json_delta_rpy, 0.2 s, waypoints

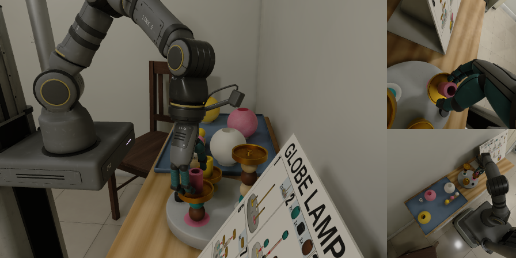R 423 -200 125, 20 39 -90, -40 -81 -44, 41, tips 13 12 104, 18 66 105, 4 66 106. Base. Camera 479 -659 410, -12 92 -38, 99 12 -3

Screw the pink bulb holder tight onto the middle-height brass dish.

{"arm": {"position": {"x": 1.6, "y": 0.4, "z": 0.3}, "rotation": {"roll": 0.0, "pitch": 0.0, "yaw": 33.5}, "thumb": {"thumb_x": 0.0, "thumb_y": 0.1, "thumb_z": 0.0}, "index": {"index_x": -0.3, "index_y": 0.2, "index_z": 0.0}, "middle": {"middle_x": 0.0, "middle_y": 0.1, "middle_z": 0.0}}, "base": {"forward": 0.0, "left": -0.1, "turn_left": 0.0}}
